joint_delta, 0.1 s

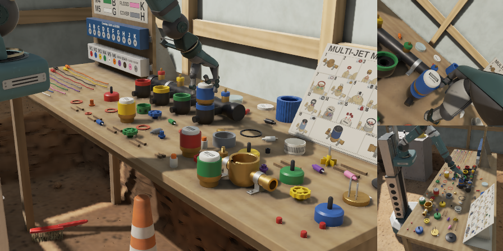R joints 19 44 103 -4 0, 630 -185 120, 0 0 -100, 94 -33 0, 44, tips 15 5 125, 14 85 125, 6 44 74. Torso joints 724. Base. Camera -554 -1089 504, 73 60 -32, 63 -77 1

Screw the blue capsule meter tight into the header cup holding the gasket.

R488522452522455501t500500500i501503500m500500500 B500500500
